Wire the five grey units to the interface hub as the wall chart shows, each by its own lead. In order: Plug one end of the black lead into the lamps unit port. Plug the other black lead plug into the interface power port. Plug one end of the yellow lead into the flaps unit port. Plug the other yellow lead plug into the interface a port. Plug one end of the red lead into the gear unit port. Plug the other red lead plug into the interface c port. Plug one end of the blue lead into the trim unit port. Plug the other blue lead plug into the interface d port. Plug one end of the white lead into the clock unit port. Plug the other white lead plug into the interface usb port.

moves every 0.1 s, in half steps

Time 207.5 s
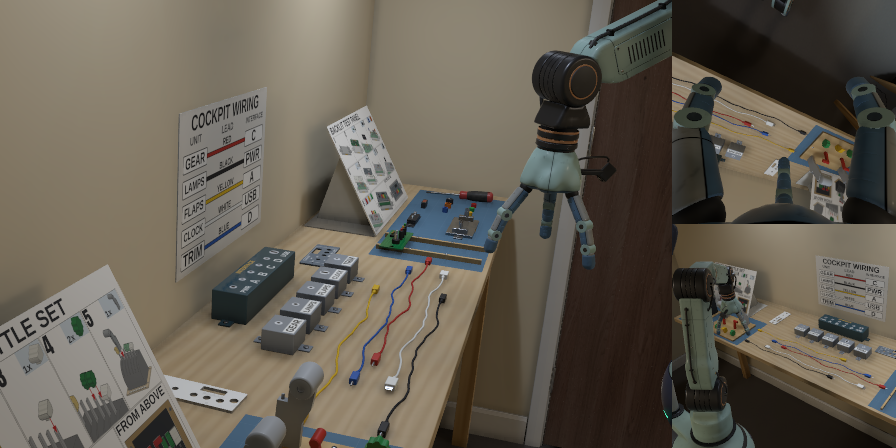C516 R583593561499600500468500405142t500418647i571541647m429541647e660502592

hold
R500494500
R498478501e500478500
R496458502501500502500e499458498
R494450501e501446497
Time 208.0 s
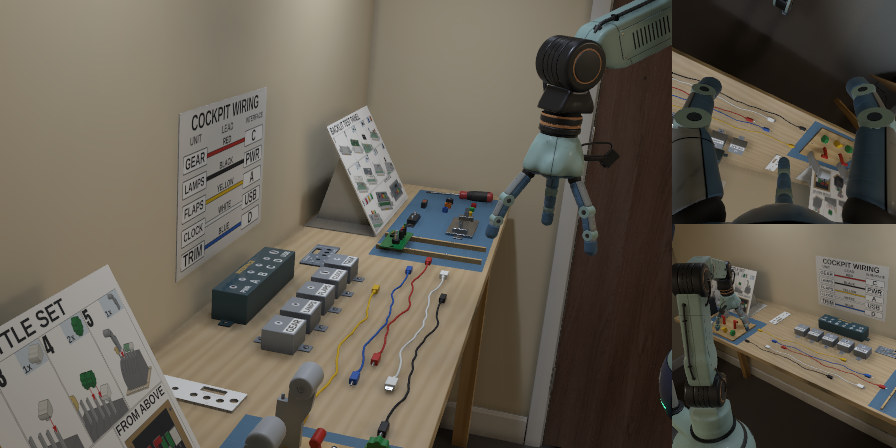C516 R583587561499600501468500405142t500418647i571541647m429541647e660498592

R496454502e498450496
R502462499e498452496
R504480498e495458494
R504494498499500498500
hold
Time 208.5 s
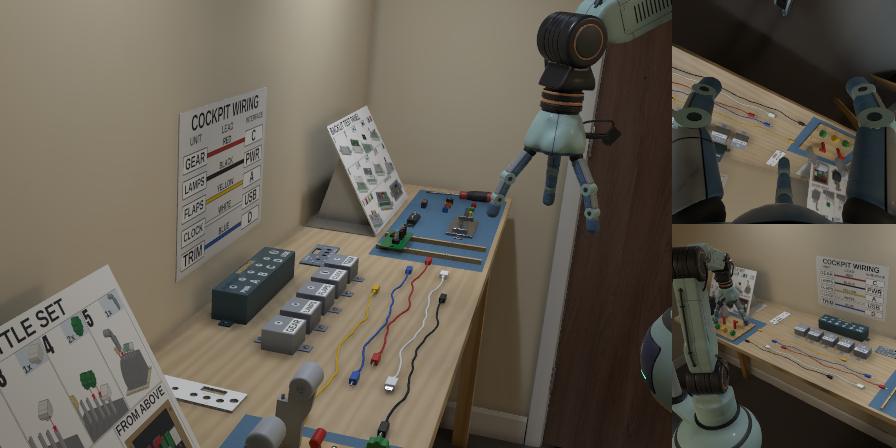C516 R582580561500600501468500405142t500418647i571541647m429541647e659486591

hold
hold
hold
B502500500
B509498501
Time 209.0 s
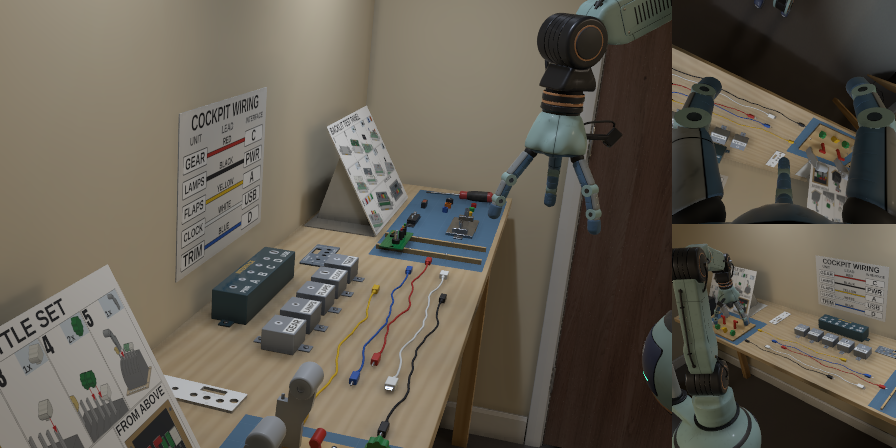C516 R583579561499600501468500405142t500418647i571541647m429541647e659487591

B521494502
B535491504
B546489505
B554487506
B558485506
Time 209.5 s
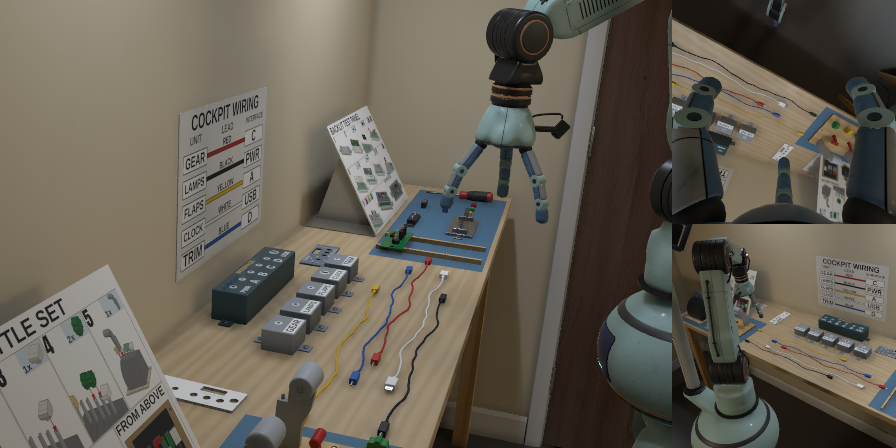C516 R564579571499600501470500405142t500418647i571541647m429541647e642487602

B560485506
B557486506
B553487506
R501500497 B544489505
B534491503
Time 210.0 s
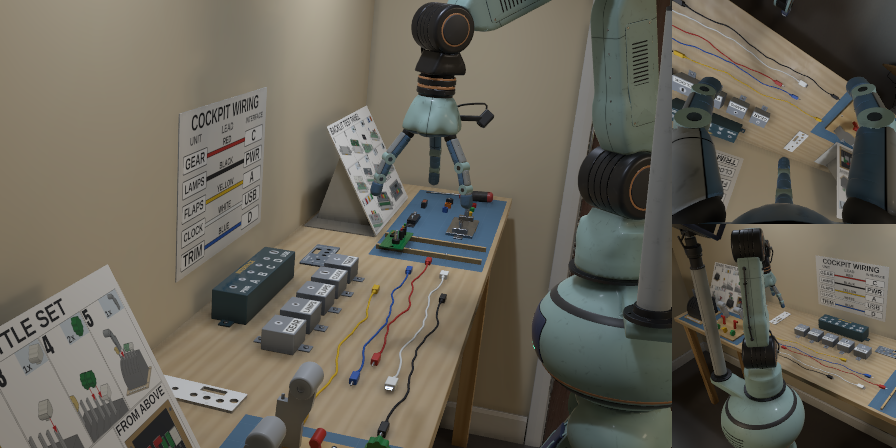C516 R539580585500600500472500404142t500418647i571541647m429541647e616487617

B521494502
B509498501
hold
hold
hold
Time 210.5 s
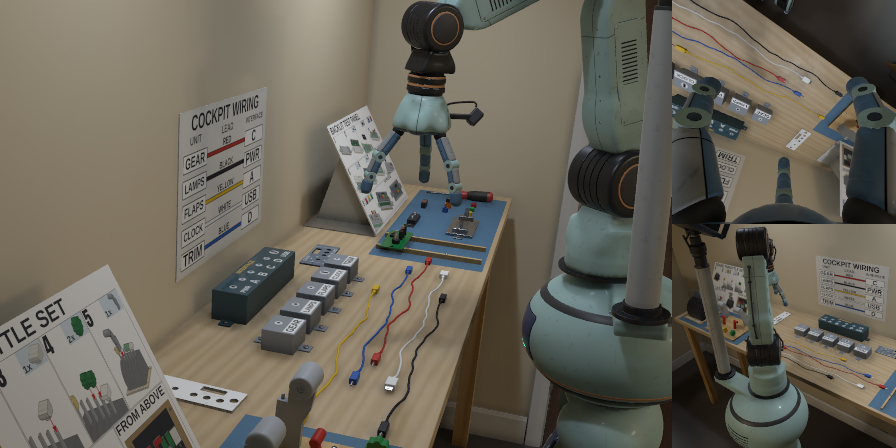C516 R536579586499600501472500404142t500418647i571541647m429541647e611487620

hold
hold
hold
hold
hold
hold
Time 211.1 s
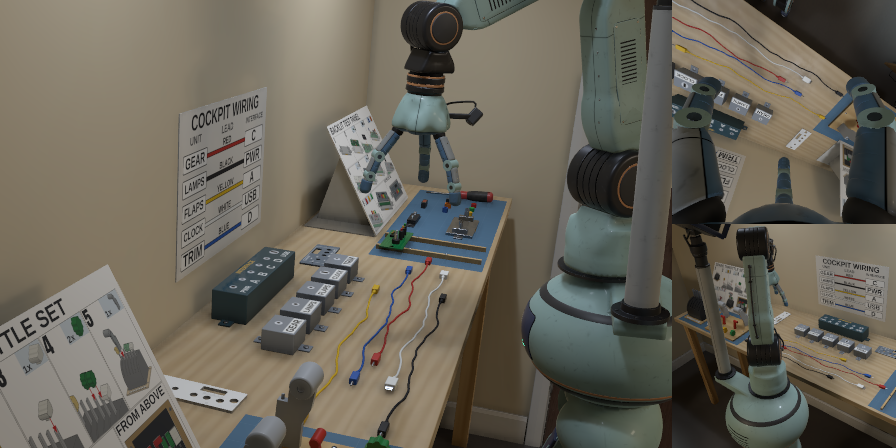C516 R536579586499600501472500404142t500418647i571541647m429541647e611487620

R500500500500542500500t500512500i490494500m510494500
R500500500500584500500
R500500500500598500500t500511500i491495500m509495500
R500500500500598500500t500507499i491495499m509495499
R500500500500602500500t500506500i491495500m509495500
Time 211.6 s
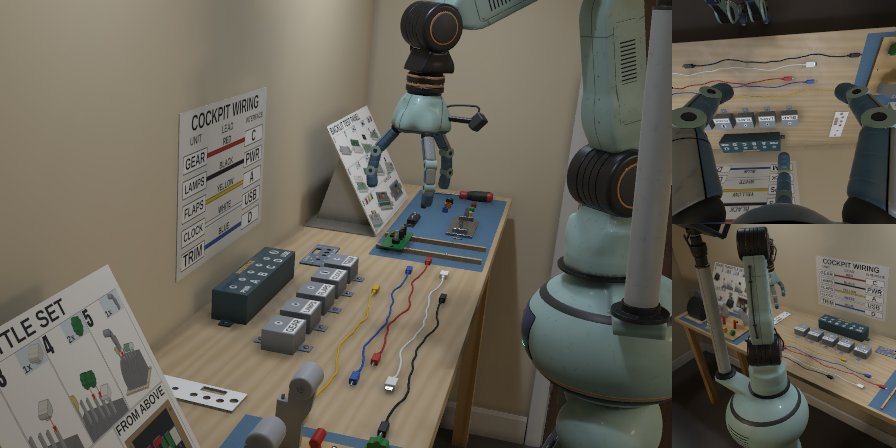C516 R536579586499600501418500443121t500432647i559534647m441534647e611487620

R500500500500600500500t500505500i491495500m509495500
R500500500500600500500t500506500i490494500m510494500
R500500500500600500500t500507500i490494500m510494500
R500500500500600500500t500508500i490494500m510494500
R500500500501602502500t500508500i490494500m510494500
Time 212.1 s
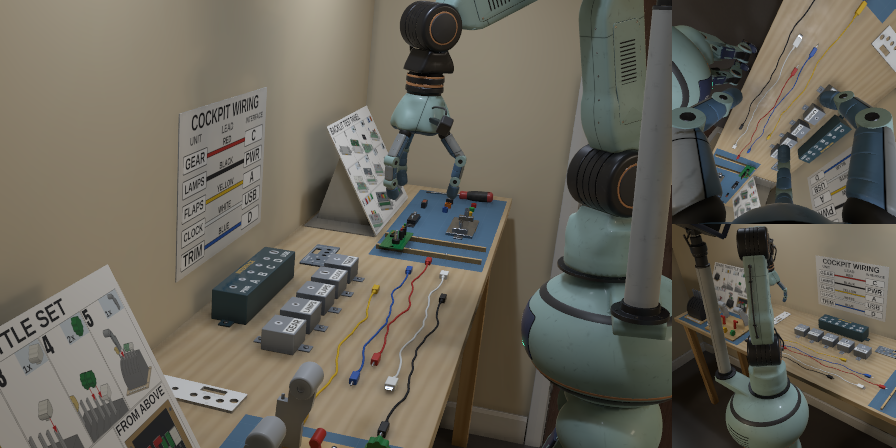C516 R536580586500600501405500532091t500442647i545526647m455526647e611487620

R500500500501602502500t500508500i490494500m510494500
R499502498498596501500t500508500i490494500m510494500
R499514492487568501500t500508500i489494500m511494500
R499530481478540504500t500511500i489494500m511494500
R498544473474528506500t500512500i489494500m511494500
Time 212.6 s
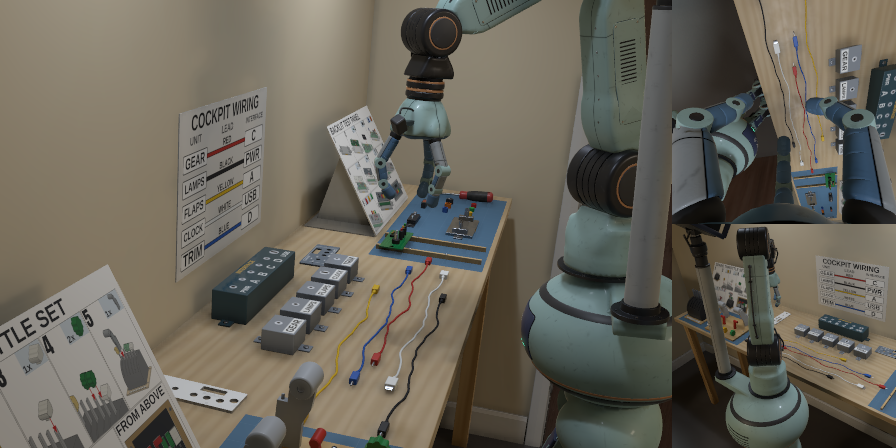C516 R536582585498600495448503585064t500453647i532518647m468518647e611487620

R496552469474526504500t500512500i489494500m511494500
R495560461473524502500t500512500i490494500m510494500
R496566457473524502500t500513500i495497500m505497500
R496572452472524500500t500513500i496497500m504498500
R495576450472524500500t500507500i498499499m502499499
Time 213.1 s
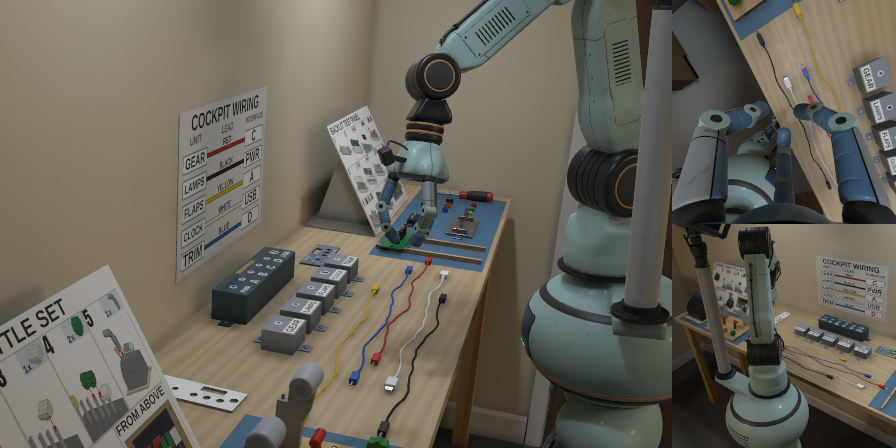C516 R534599572491595470471526592030t500474647i518510647m482511647e605489618

R494582448471524499500t500506497i489494495m511494495
R494582447471524497500t500504500i499500500m501499500
R494582448471522497500t500506498i493496497m507496497
R494580448471522497500t500511496i489494494m510494494
R494576453470522495500t500500501i503502501m497502501
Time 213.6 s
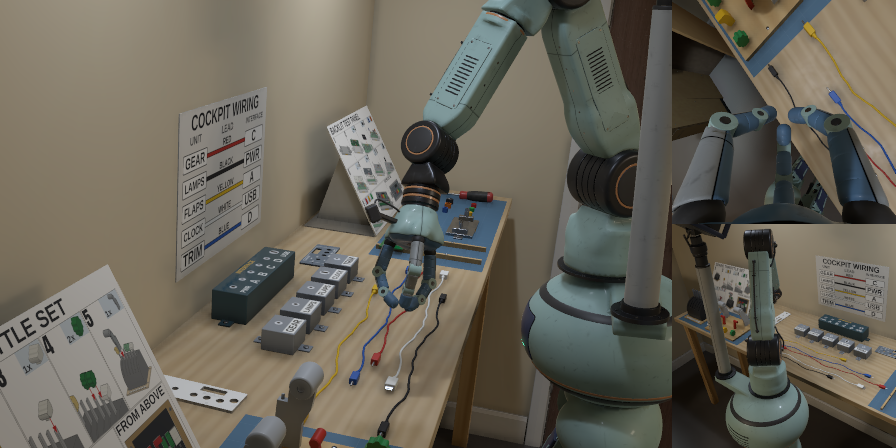C516 R533621558486585449493551586010t500484645i510506644m490506644e587496610

R493570455472522494500
R493562460470520495500
R494554464469520493500t500498501
R495542472472516494500
R496532480476512494500
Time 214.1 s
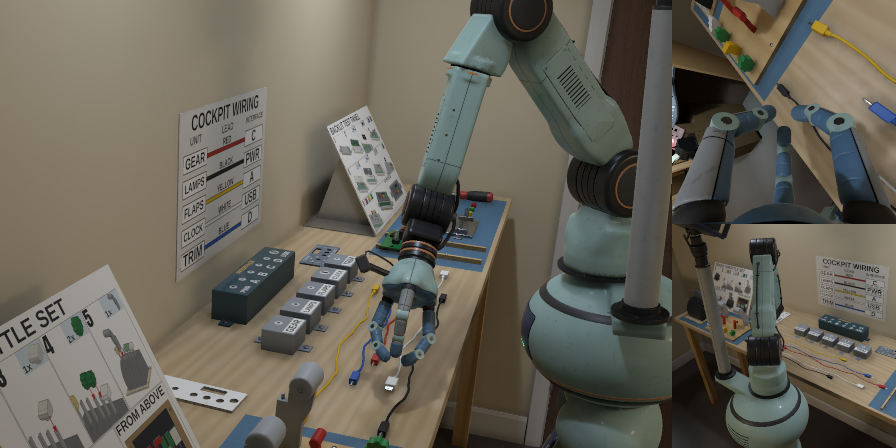C516 R531636548481572433511569571021t500481647i516509646m484509646e569510603

R497522488483510496500
R497514493488506498500
R500506496
R501504497497502499500
hold
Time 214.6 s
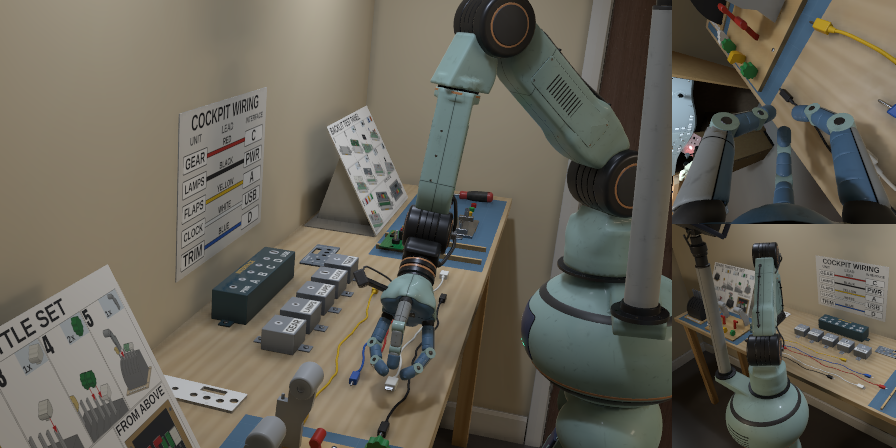C516 R531640545479565427518576562021t500481647i516510646m484509646e563515602

hold
hold
R495516476
R491534452
R490544442
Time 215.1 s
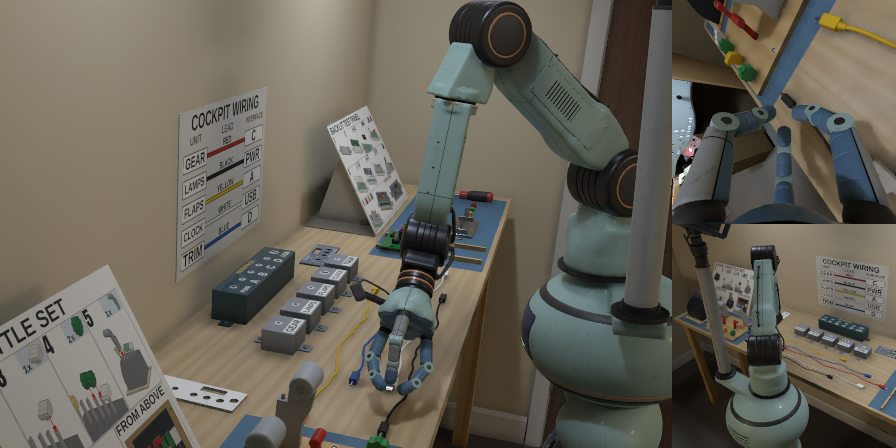C516 R530645538479565427518576562021t500481647i516510646m484509646e562519597

R491542445
R493536462
R494530474
R497526486
R500522496
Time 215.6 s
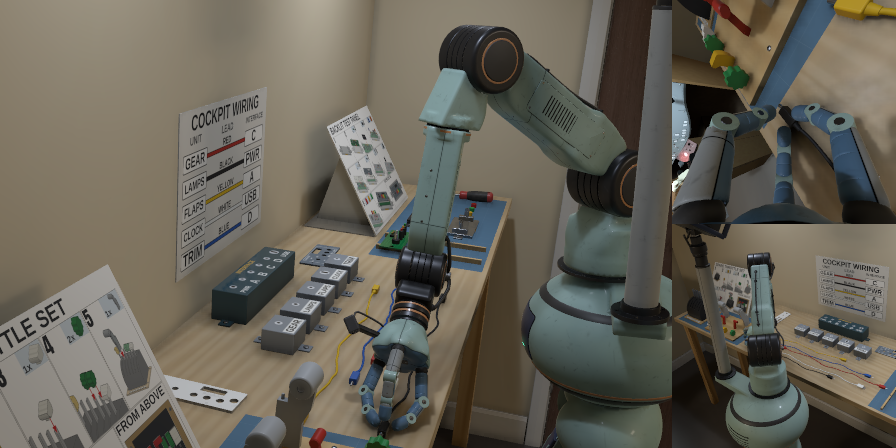C516 R528654530479565427518576562021t500481647i516509646m484509646e558528589

R500512500
R498506501
Ri501502501
Ri501503502m500503501
Ri502504502
Rm500504502
Ri503505502m500505502
hold
Rt500496500i492497500m508498500
Ri485493493m516494491
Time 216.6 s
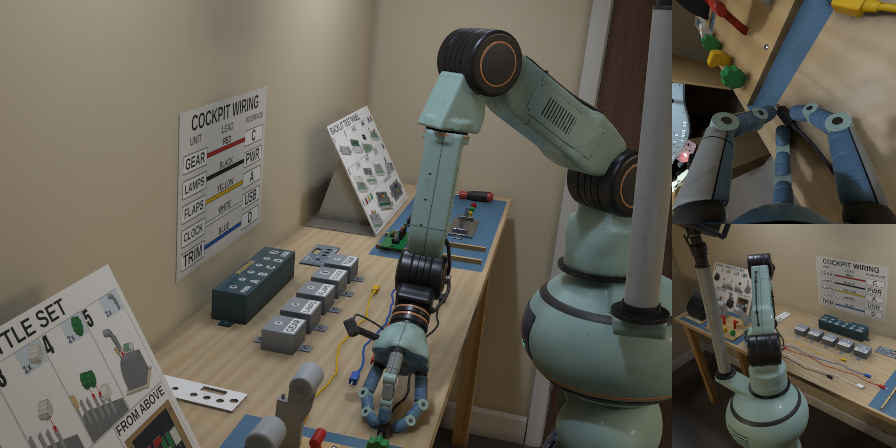C516 R528654530479564426518577562019t500480647i515507646m485507647e557529589

Rm516494491
Ri489497494m513497493
Ri489500495m511500495
Ri489501495
hold
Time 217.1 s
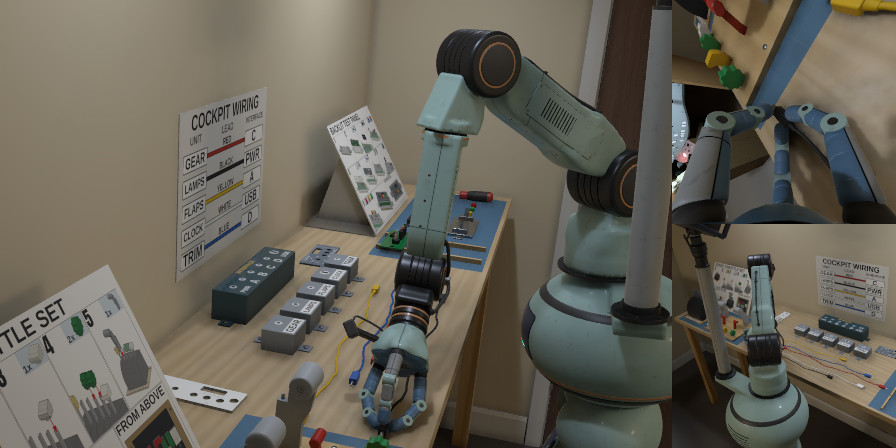C516 R528655530479564427518576562016t500477647i512503645m488503644e557530589

hold
hold
hold
R499470503502500499500
R499438507507502495500
